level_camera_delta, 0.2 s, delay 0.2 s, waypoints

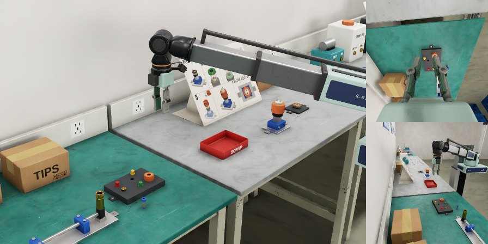R -61 700 1629, 0 100 0, 70 0 -71, 29. Base. Camera 949, 1 42 91, 100 -2 0

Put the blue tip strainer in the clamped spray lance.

R479543394499500500500 B499500500
